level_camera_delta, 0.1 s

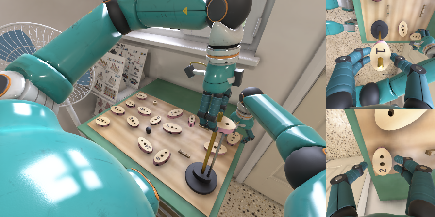R 323 520 440, 9 99 10, -73 0 68, 61, tips 0 -39 145, 12 38 146, -12 38 146. L 132 253 275, 12 99 -7, 65 -3 76, 41, tips 0 30 145, 12 -28 147, -12 -30 146. Base. Camera 564, -1 63 78, 100 1 0

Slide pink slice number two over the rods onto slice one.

R498509502500500500495t500504500i500496500m500496500 L499514500499495498485t500492498i500506499m500507499 B500500500
